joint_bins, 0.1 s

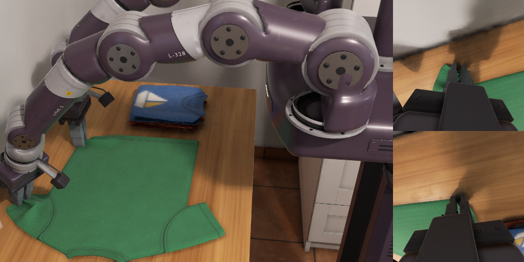R joints -12 84 5 45 0 46 12, 585 -79 804, 0 0 -100, -1 -100 0, 11. L joints -2 79 13 45 20 25 -44, 650 135 808, 30 -16 -94, -48 -88 -1, 11. Torso joints 784. Base. Camera 196 883 1555, 9 -80 -59, -99 -11 0

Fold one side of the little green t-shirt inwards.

127 128 128 128 126 129 130 19 128 129 128 127 128 128 128 19 128 128 128 128
